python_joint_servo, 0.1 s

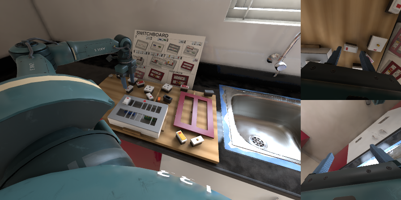R joints 116 2 84 76 66 100 99, 390 -546 301, 0 0 -100, 0 100 0, 110. L joints 85 90 -90 93 -90 86 110, 368 543 77, 0 -1 -100, 95 30 0, 55. Torso joints 385. Base. Head 47 43. Camera 85 61 467, 49 54 -69, 74 -68 0
right.servo_j([2.021, 0.030, 1.468, 1.327, 1.149, 1.754, 1.720])
right.gripper.move(0.110)
left.servo_j([1.488, 1.576, -1.567, 1.625, -1.568, 1.493, 1.921])
left.gripper.move(0.055)
torso.move(0.385)
base.move(0.000, 0.000, 0.000)
head.move(0.828, 0.757)

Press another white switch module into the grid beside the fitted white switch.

left.servo_j([1.478, 1.577, -1.573, 1.630, -1.571, 1.474, 1.925])
head.move(0.825, 0.756)
